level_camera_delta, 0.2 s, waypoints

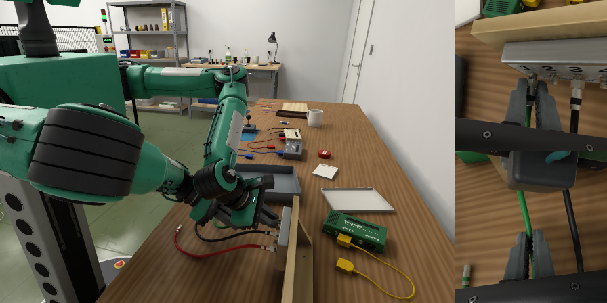R 22 460 546, 78 61 -12, -26 14 -96, 6. L 113 428 519, 67 70 23, -25 50 -83, 11. Base. Camera 511, 0 41 91, 100 0 0

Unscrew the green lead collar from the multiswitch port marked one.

R500500501500500500497 L501501501462500511496 B500500500
